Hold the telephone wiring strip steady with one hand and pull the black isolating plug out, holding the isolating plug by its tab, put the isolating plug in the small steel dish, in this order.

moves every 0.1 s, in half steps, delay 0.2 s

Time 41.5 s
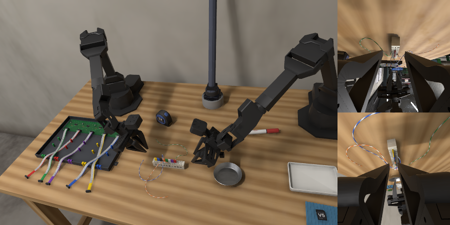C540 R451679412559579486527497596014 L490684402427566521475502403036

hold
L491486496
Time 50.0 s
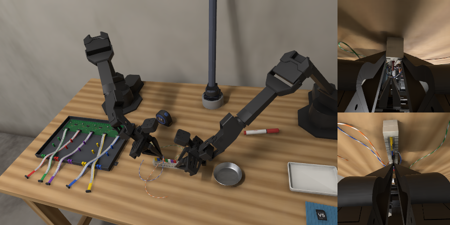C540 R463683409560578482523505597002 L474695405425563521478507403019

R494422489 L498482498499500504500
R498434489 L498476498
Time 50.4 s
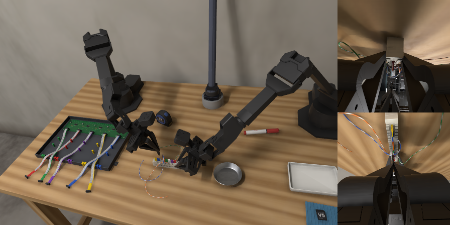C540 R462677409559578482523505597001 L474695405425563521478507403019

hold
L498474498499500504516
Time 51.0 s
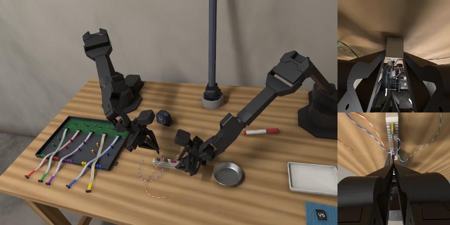C540 R462676409559578482523505597001 L475695405425563521478507403035

R534430484
R542432482493502495500 L498472498
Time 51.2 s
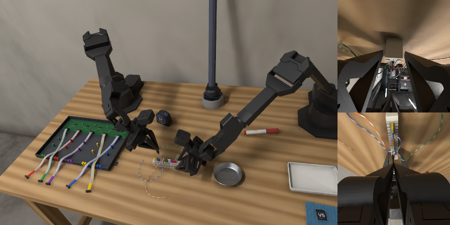C540 R463675409559578482524504597001 L475695405425563521478507403035

R553438479 L513466496
R561448477495500495500 L530454491498500502500
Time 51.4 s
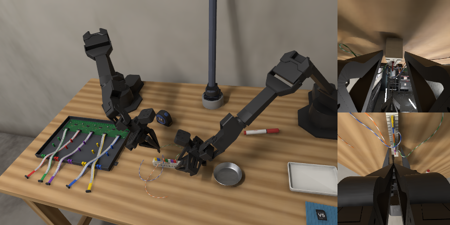C540 R465672408560578481526504597001 L475695405425563521478507403035

R572462473497502495500 L554424484
R581476469 L574390475
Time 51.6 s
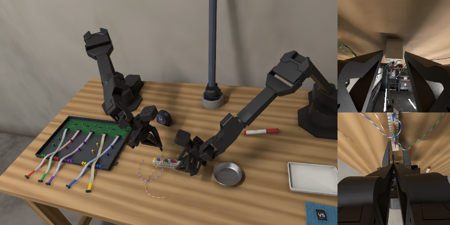C540 R469667406560577480526505596001 L477696405427564522478508403035

R594484465500502498500 L595370473497498507500
R603488462 L611364474495496507500
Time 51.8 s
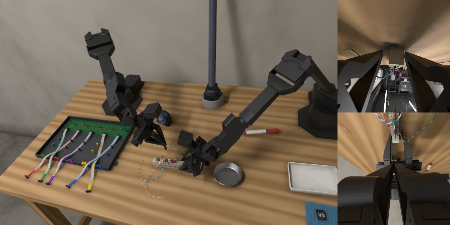C540 R473666405561577480527504596001 L480695405428566522478508403035

R611494462501500496500 L624372481495492505500
R617498461 L633380484494488501500
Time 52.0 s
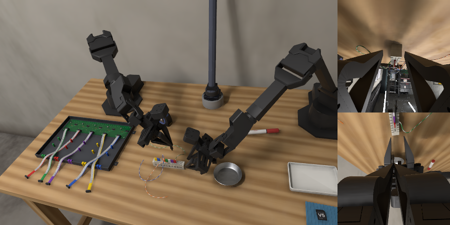C540 R480666402561577480528503596001 L488689403428566521479509403035

R622506460501500496500 L636388489494486499500
R626510459 L638394491493484497500
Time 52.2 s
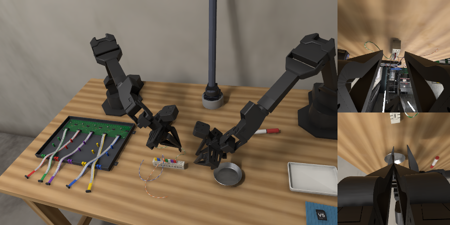C540 R490667398561577481529502596001 L500680401428567519482508402035

R628518459499502496500 L642402494491484496500
R624522460499502496500 L644408495491482496500
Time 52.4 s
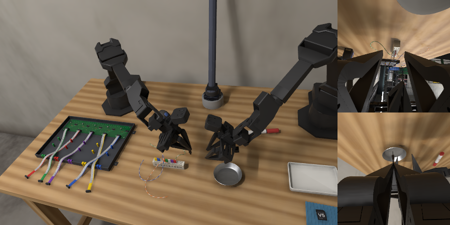C540 R497669396561577481529501596001 L508676401429568517485508401035

R611524464 L648414493491482494500
R595524469500500498500 L650418494491482494500
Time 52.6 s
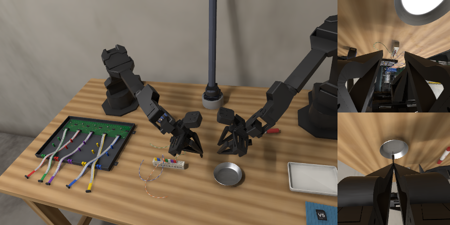C540 R506671393561577481530500595001 L519671400430571512490507401035

R574518477 L651422496491482492500
R554512484498500498500 L651428500491482492500
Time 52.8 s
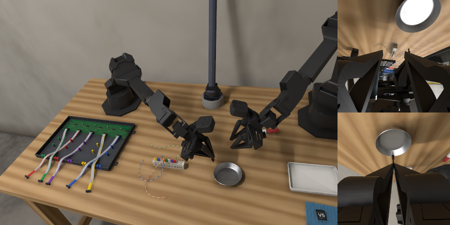C540 R514675390562576481531499595001 L530666400432573508495506400035

R532500490 L644434503491482492500
L632442503491484492500
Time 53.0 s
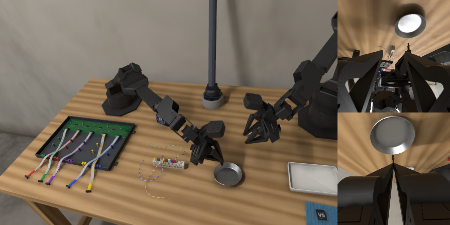C540 R520678388561577482531498595001 L542661399434575504500505400035

L607452502491486492500
L581462503493488495500
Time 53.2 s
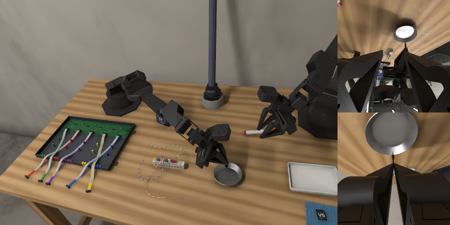C540 R522680388561577482531498595001 L552657399436577500505504400035

L550472503
L528480503
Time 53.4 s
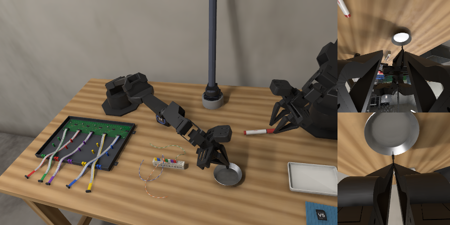C540 R522680387561577482531498595001 L561654399438578496508502400035

hold
hold
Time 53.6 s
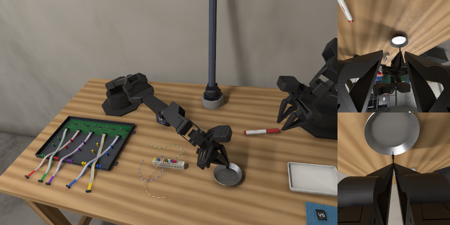C540 R522680387561577482531498595001 L564652400439579495510501401035

R508466500493500493500
R508466500491500492500
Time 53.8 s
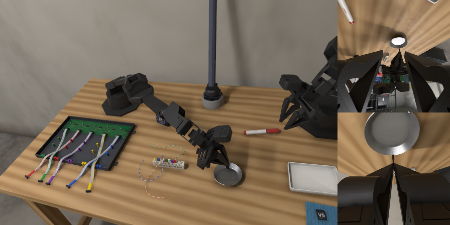C540 R522680387561577482531498595001 L565652400439579494510501401035

R506502503495500493500
R503522505497500495500
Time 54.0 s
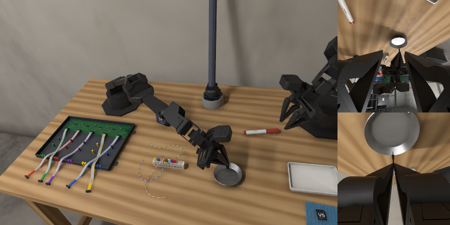C540 R522682387561577482531498595001 L565652400439579494510501401035

R504518503
R506500499
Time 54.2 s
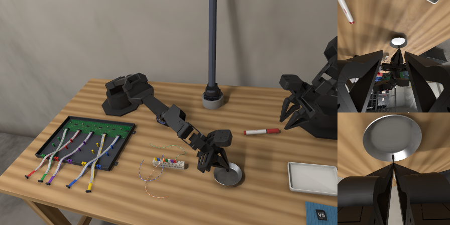C540 R522688388561578483531497595001 L565652400439579494510501401035

R507490497
R504490499
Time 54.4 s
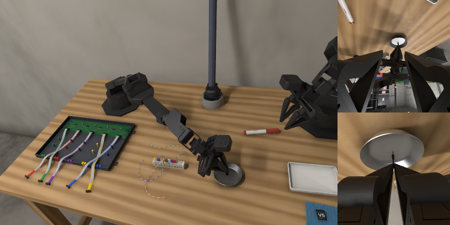C540 R522691388561577483531497595001 L565652400439579494510501401035

hold
R502490500498498500500
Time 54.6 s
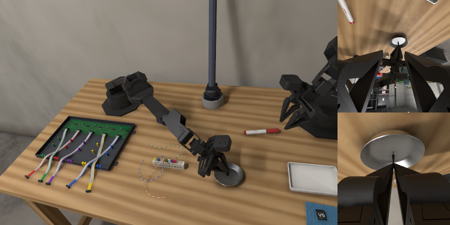C540 R523691388562576482531497595001 L565652400439579494510501401035

hold
hold
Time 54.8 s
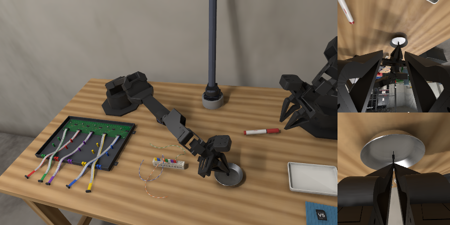C540 R523691388562576482531497595001 L565652400439579494510501401035

R502490500498498500529
hold
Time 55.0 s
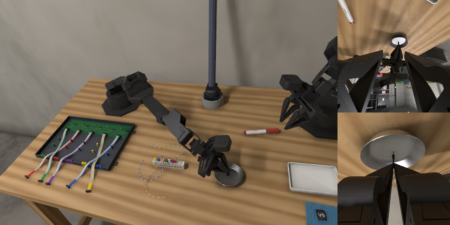C540 R523691388562576482531497595001 L565652400439579494510501401035

R502488500
hold
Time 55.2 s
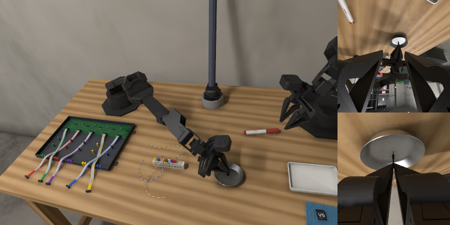C540 R522692388562576482531497595009 L565652400439579494510501401035

hold
hold
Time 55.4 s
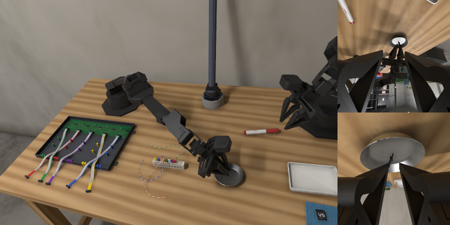C540 R522692388562576482531497595027 L565652400439579494511501401035

hold
hold
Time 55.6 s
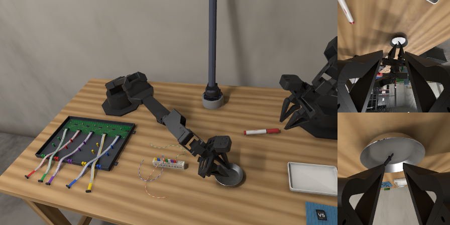C540 R522692388562576482531497595030 L565652400439579494511501401035

R502476498
R499442496494500497500
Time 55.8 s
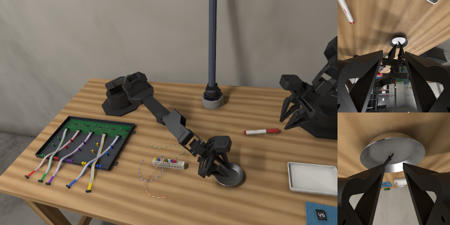C540 R522692388562576482531497595030 L565652400439579495511501401035

R494402491491502496500
R487368492
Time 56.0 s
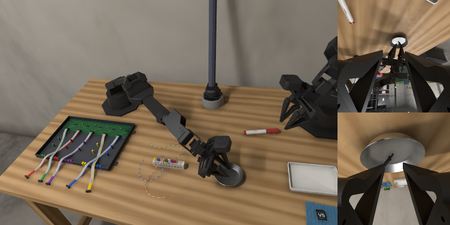C540 R522692388562577482531497595030 L565652400439579495511501401035

R479334494
R472310499
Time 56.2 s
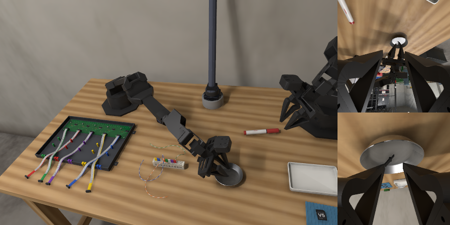C540 R522693389561578483531496595030 L565652400439579495511501401035

R463308503
R457324510
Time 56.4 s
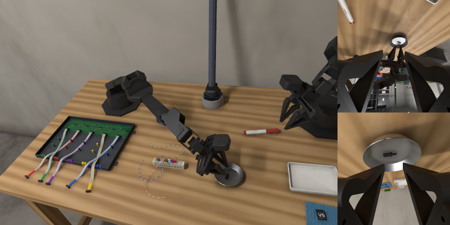C540 R520685389560578483531497595030 L565652400439579495511501401035

R455338510
R461358511
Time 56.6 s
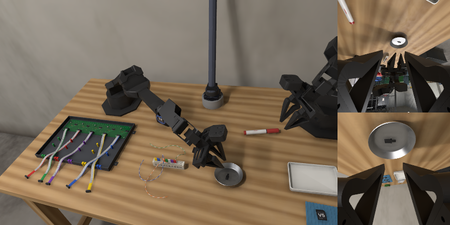C540 R517676389561577482531498595030 L565652400439579495511501401035

R468380508
R478402506
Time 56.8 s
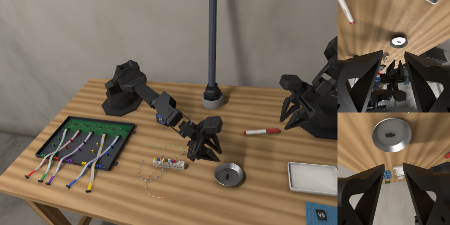C540 R514668390561577482531498595030 L565652400439579495511501401035

hold
hold
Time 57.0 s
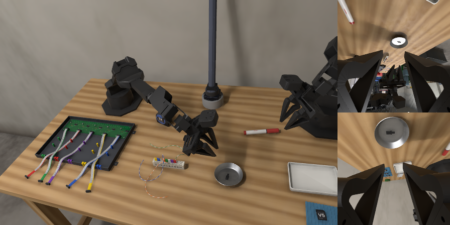C540 R512664390561577482531498595030 L565652400439579495511501401035

hold
hold
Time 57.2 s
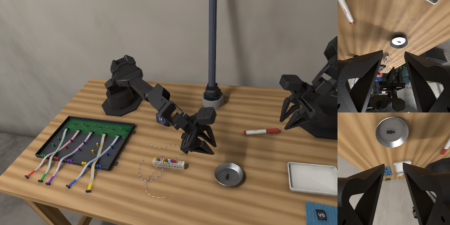C540 R512663390561577482531498595030 L565652400439579495511501401035

hold
hold
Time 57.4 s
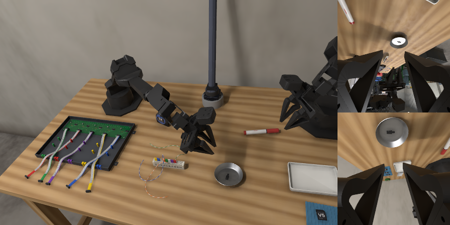C540 R511663391561577482531498595030 L565652400439579495511501401035

hold
hold
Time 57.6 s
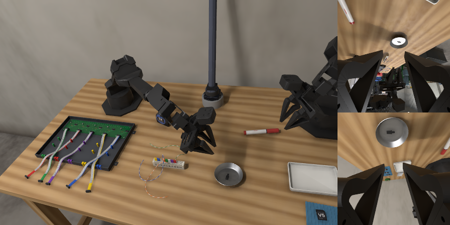C540 R511663391561577482531498595030 L565652400439579495511501401035

hold
hold
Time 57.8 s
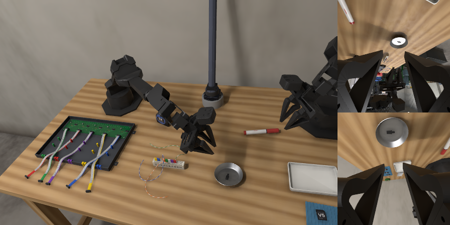C540 R511663391561577482531498595030 L565652400439579495511501401035

hold
hold
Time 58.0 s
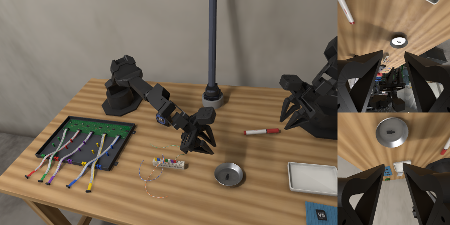C540 R511663391561577482531498595030 L565652400439579495511501401035

done
